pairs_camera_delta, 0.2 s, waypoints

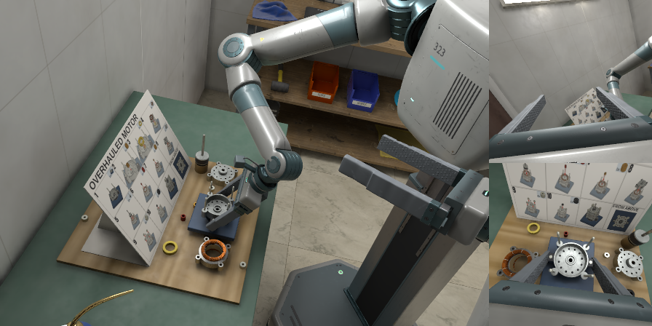R -75 128 1184, -65 47 60, 18 -66 73, 103. L 180 -12 623, -76 -47 45, 60 -24 76, 128. Base. Camera 1783, 13 -72 -68

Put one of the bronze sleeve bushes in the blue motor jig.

R: position x=+2 y=-3 z=-3 rotation rx=-0.8 ry=+0.6 rz=-0.9 grip=-10 | L: position x=+1 y=+0 z=+0 rotation rx=+0.0 ry=-0.1 rz=+0.1
